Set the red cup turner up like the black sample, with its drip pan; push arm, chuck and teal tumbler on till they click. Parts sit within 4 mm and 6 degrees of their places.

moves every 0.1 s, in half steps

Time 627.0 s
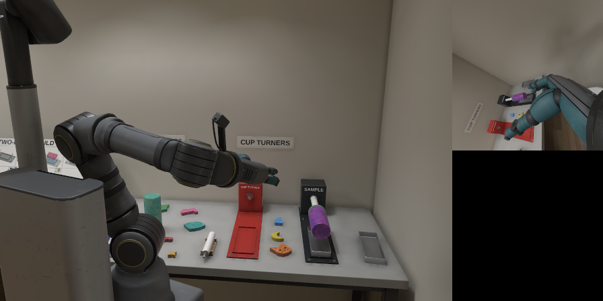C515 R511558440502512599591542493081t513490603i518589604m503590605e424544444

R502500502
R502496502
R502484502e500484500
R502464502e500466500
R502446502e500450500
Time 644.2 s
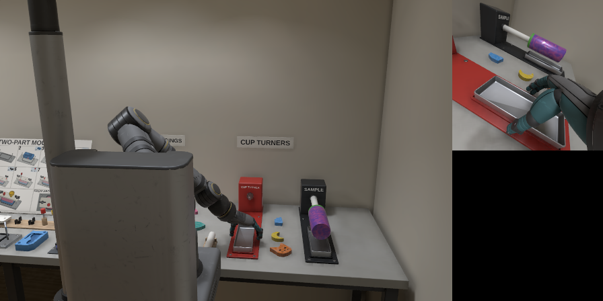C515 R512647537505592540599501487075t513496605i518583605m504583605e436549494

R500478496t500506500i500495500m500495500
R503454490t500511500i500489500m500489500
R511430479t500511500i500489500m500488500
R524420463t500511500i500489500m500488500
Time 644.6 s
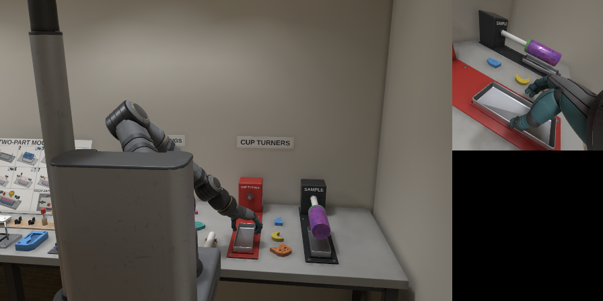C515 R513640536505592540599501487054t513506605i518572606m504573605e436545490

R545426445t500507500
R566438428t500504500i500498500m500499500
R581448417t500500499i500499500m500498500
R587456413t500503500i500496500m500496500
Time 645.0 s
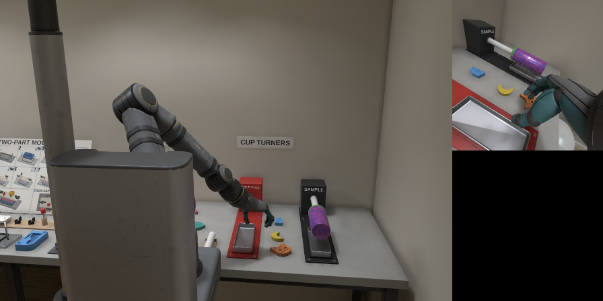C515 R521631526505592540599501487045t513511605i518568606m504568605e443534484

R583464421t500504500
R572470432i500498500m500499500e566462470
R553478449500500500500t500508499i500495499m500498499e548474475
R538484464t500501500i500498500m500499500e531482482
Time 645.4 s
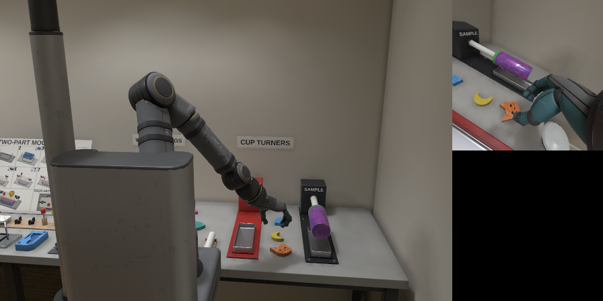C515 R534625514504592540599501487034t513517604i518563605m504564605e454527479

R521490479t500504500i500496500m500497500
Rt500498500i500502500m499500500
R504498496
Ri500502500m500501500
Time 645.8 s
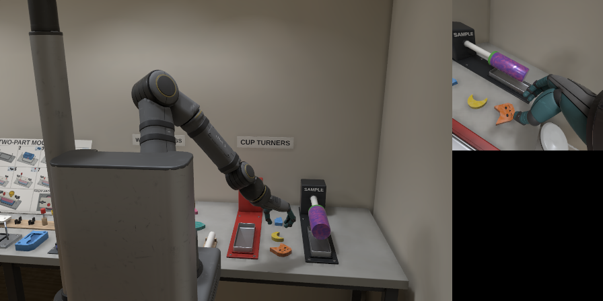C515 R535624512504592540599501487035t513516604i518563605m503564605e456525477

hold
hold
hold
B501506500
B503515500
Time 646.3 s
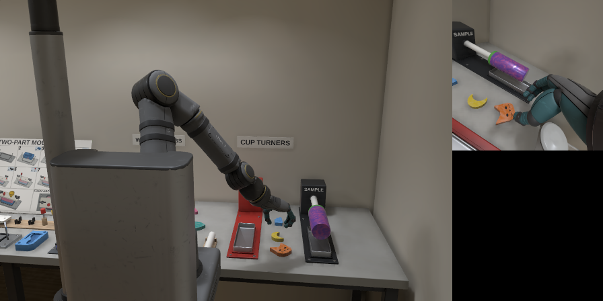C515 R535625512504592540599501487036t513515604i518564605m504564605e456525478

B506527500
B509538500
B511547500
B512555500
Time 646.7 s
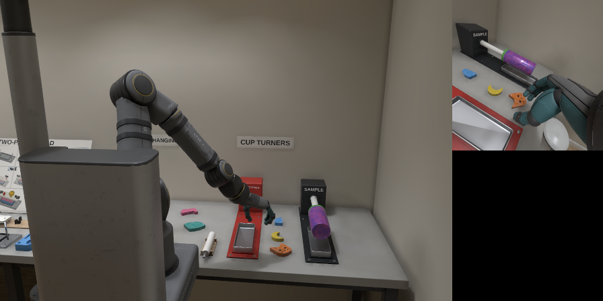C515 R518625518504592540599501487036t513515604i518564605m504564605e442525483

B513561501
B514565501
B515567500
B515568500
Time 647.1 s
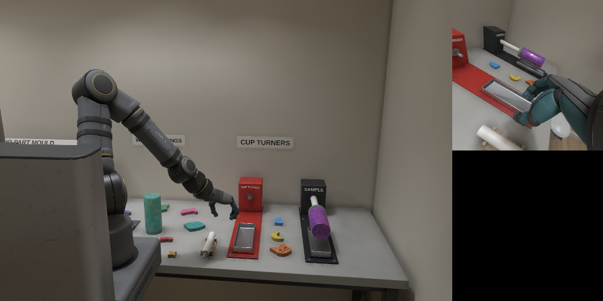C515 R492625528505592540599501487036t513515604i518564605m504564605e416525492

B515566500
B514562500
B513557500
B511549500
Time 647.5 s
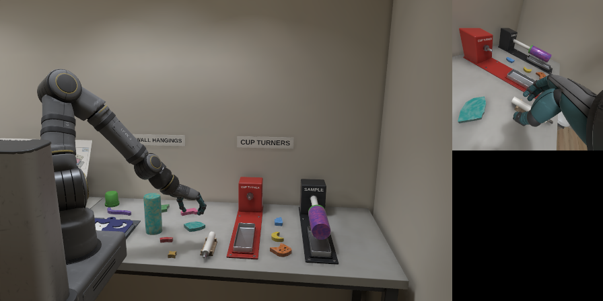C515 R470624536505592540599501487036t513515604i518563605m504564605e391525501

B509540500
B507530500
B504520500
hold
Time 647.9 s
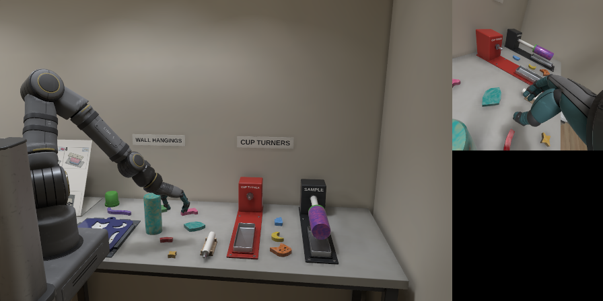C515 R456624541505592540599501487036t513515604i518563605m504564605e378525506

hold
hold
hold
hold
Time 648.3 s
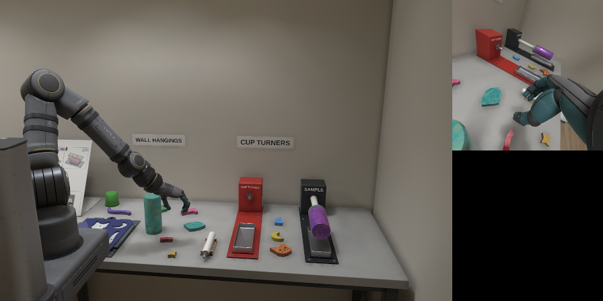C515 R457625540505592540599501487036t513515604i518563605m504564605e378525505

hold
hold
R517502487
R534504472
R559508451
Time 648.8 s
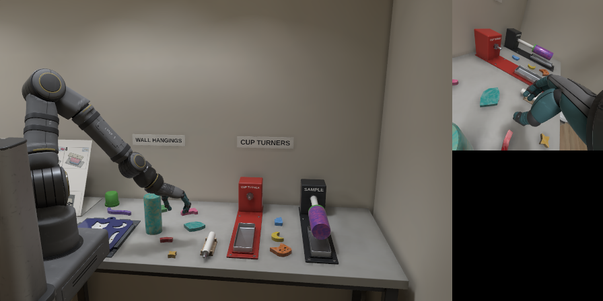C515 R458625539505592540599501487036t513515604i518563605m504564605e380525505

R576510434498500500500
R591512423
R595512417
R589512423
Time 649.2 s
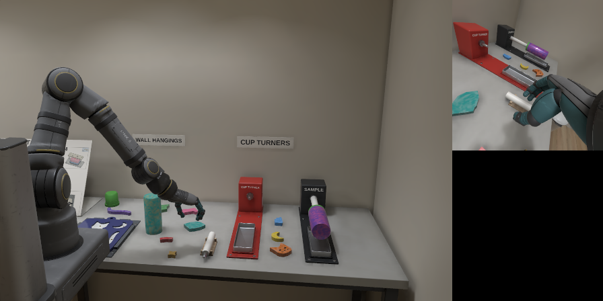C515 R471627528505592539599501487036t513515604i518563605m504564605e393524504

R576510432e573510490
R557508449e550510495
R538504466e532508498
R521502481e518504499
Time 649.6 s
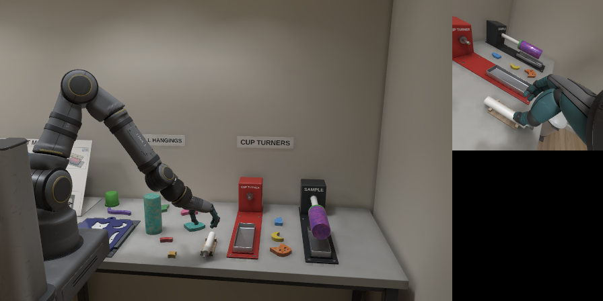C515 R481628519505592539599501487036t513515604i518563605m504564605e403525502

Re508502500
hold
hold
hold
R502520508
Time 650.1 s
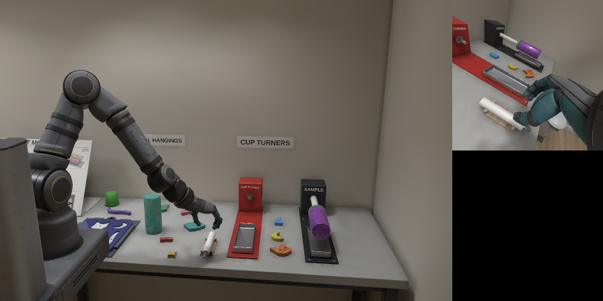C515 R482628518505592539599501487036t513515604i518563605m504564605e404526502

R501540518
R502564530
R504578536
R504580536
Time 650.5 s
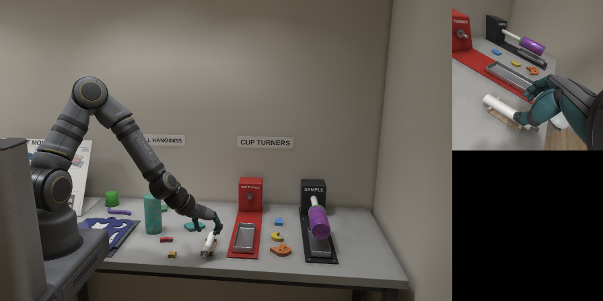C515 R483636522505592539599501487036t513515604i518563605m504564605e407532510

R504574532
R502560526
R503546520
R501528512
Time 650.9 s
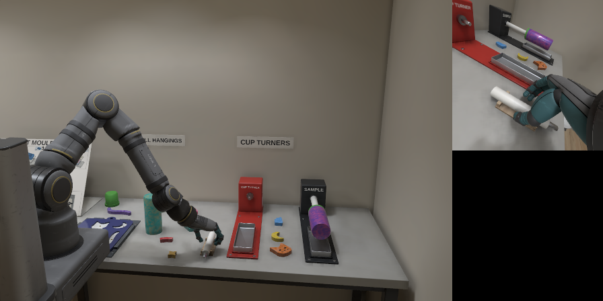C515 R483646526505592539599501487036t513515604i518563605m504564605e410541519

hold
R500506502
hold
hold
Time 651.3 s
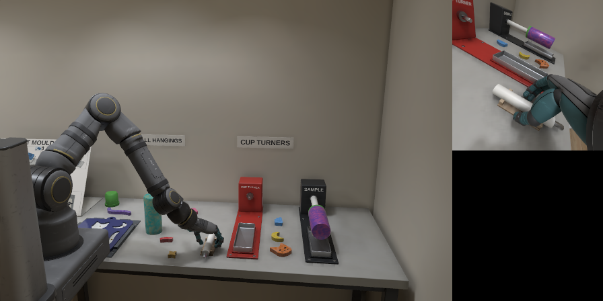C515 R483648527505592539599501487036t513515604i518563605m504564605e410543520

hold
Rt500503500i500497500m500497500
Rt500505500i500495500m500495500
Ri500495500
Rt500504500i500495500m500498500
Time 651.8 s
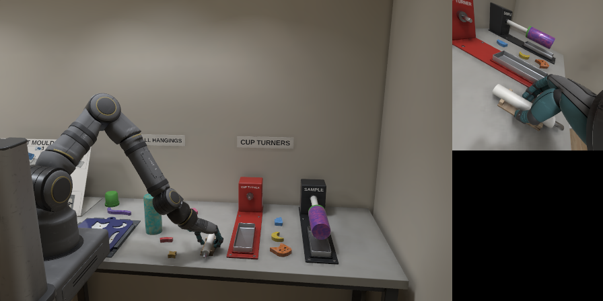C515 R483648527505592539599500487028t513519604i518559605m504561605e410543520

R500500502498500500500t500503500i500495500m500501500
Rt500503500i500495500
Rt500503500i500494500
Rt500503500i500498500
Rt500503501i500500499
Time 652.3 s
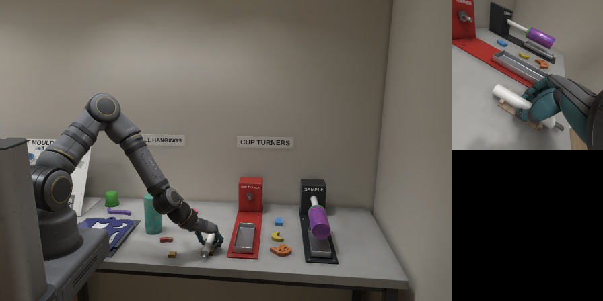C515 R483648527505592538599500487023t513522604i518554606m504562605e410543520

Rt500502500i500496499m500498500
Rt500507498i500492498m500497499
Rt501511496i500489497m500495498
hold
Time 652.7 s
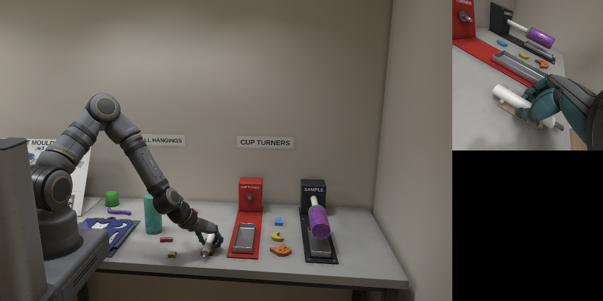C515 R483648527505592538599500487020t513524604i518554606m504560605e410543520

Rt501511497i499489497m500496499
hold
hold
R500476500
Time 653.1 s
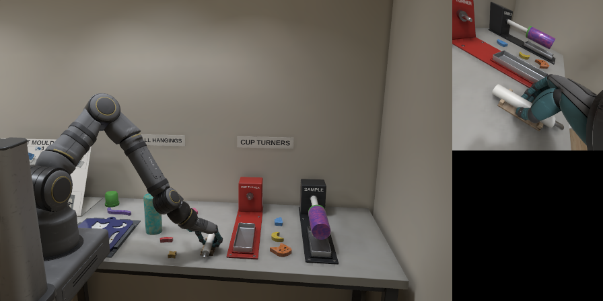C515 R483648527505592538599500487018t513525604i518554606m504556604e410543520

R504452504
R519428519
R536424538
R562438562
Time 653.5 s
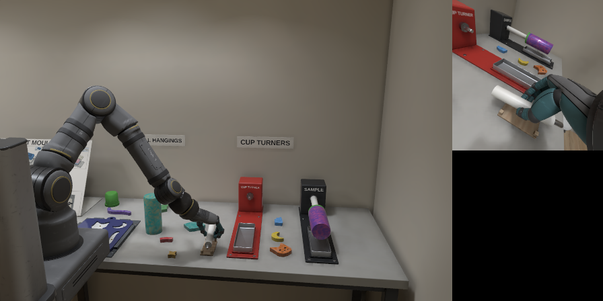C515 R485641528505592538599500487018t512524604i518553606m504556604e409536515

R583458583
R598474598
R604484604
R606486606
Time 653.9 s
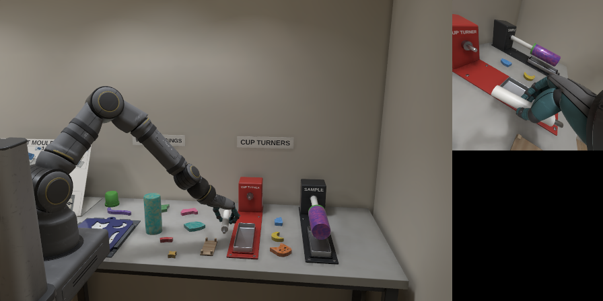C515 R497635541504593538599501487018t512524604i518553606m504556604e417537510

R602488604
R588490597502502498500
R569494590
R544500577
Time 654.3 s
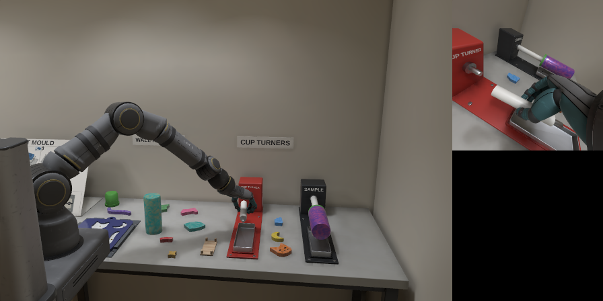C515 R513633559505593538599500486018t512524604i518553606m504556604e430547508

R524504562
R512504539
hold
R502500508
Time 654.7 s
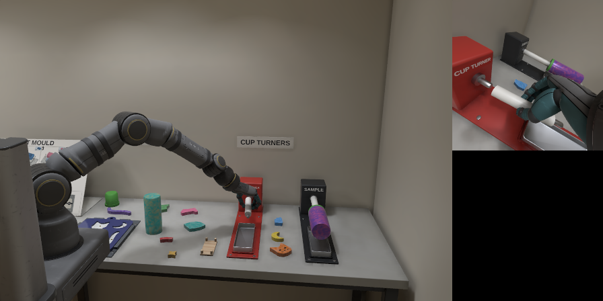C515 R517634566505592538599500486018t512524604i518553606m504556604e432553510

Rt503511497
hold
hold
hold
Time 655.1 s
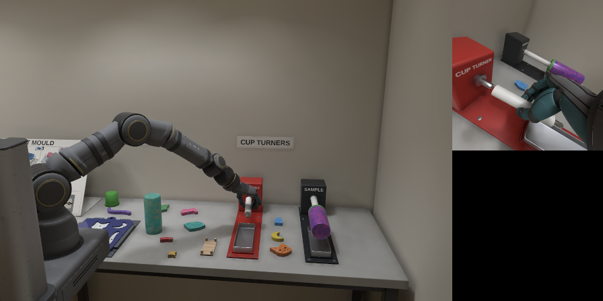C515 R517634567505592538599500486018t513524604i518553606m504556604e432553510

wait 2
R500498504498504500500
R499496510496508500500e500506504
R499496514e502510506
R501496514498506502500e504512504
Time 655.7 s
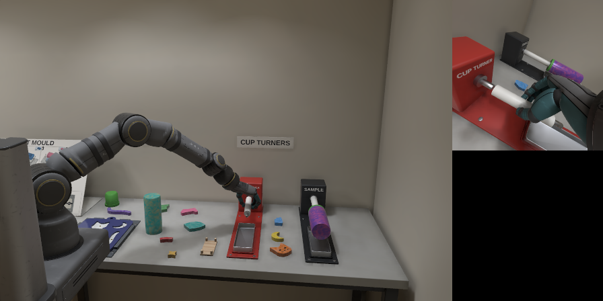C515 R517634568506593537599500483018t513524604i518553606m504556604e432554510

R501496514
R501498514
hold
hold
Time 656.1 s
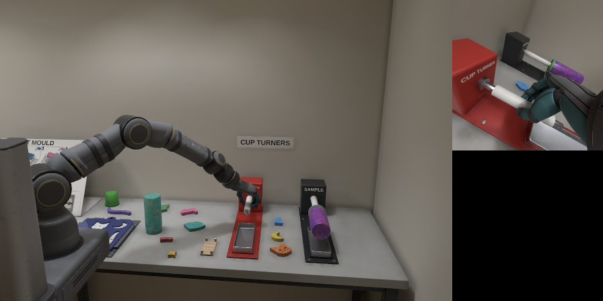C515 R517634570506593536598500482018t513524604i518553606m504556604e433556511

hold
hold
R501498510t503515495i499487495m500498499
R503498518t505527489i499479491m500494498
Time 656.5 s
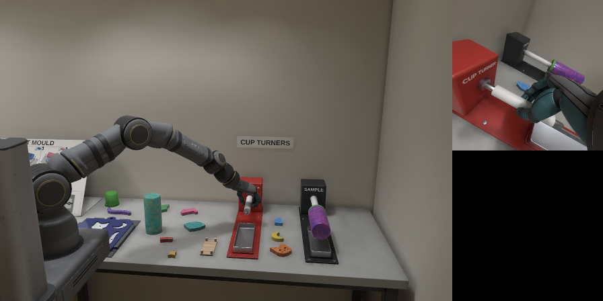C515 R517633570506593537598500482017t513525604i518553606m504556604e433556511

R504500526t506537480i499472485m500490496
R504500528i498472485m500491497
R502500528t506537479i497470484m500490496
R500500526i498470485
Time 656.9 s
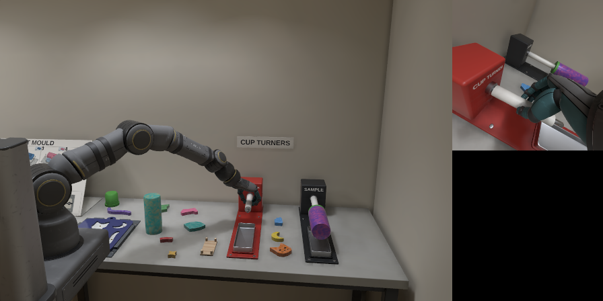C515 R518634575506593536598501482015t513526604i519553606m503555604e433560513

R500498526
R498498526
R498498530
R498500534
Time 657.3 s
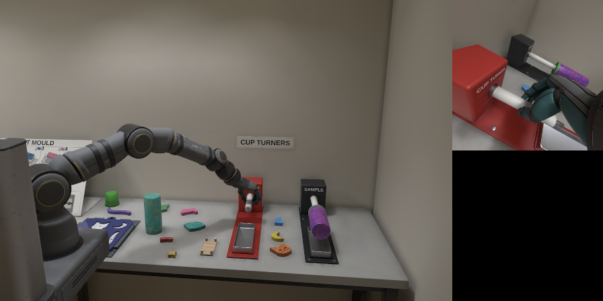C515 R518633576506593536598501481015t510526604i517552606m503555604e434562514

hold
Rt509537479i499471485
hold
hold
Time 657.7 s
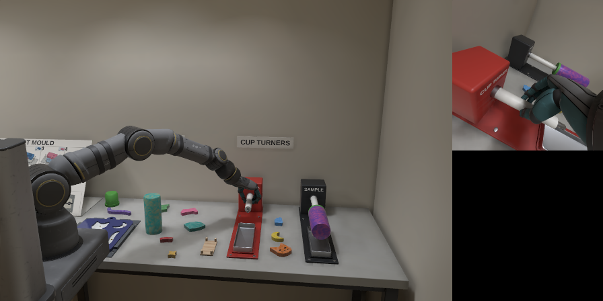C515 R518633577507593536598500481014t506526603i517552606m503555603e434564514

hold
hold
R497502512
R498502504
R496504496
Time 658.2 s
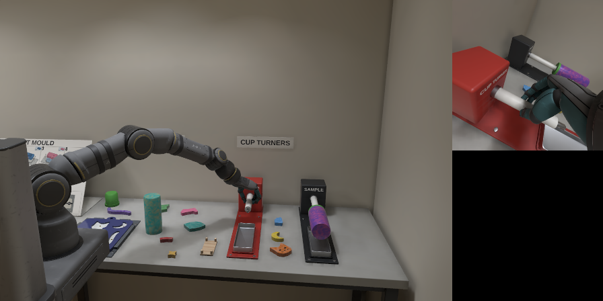C515 R518633577507593536598500481014t506526603i517552606m503554603e434564514

R497502490
R499502490
hold
Rt509537479
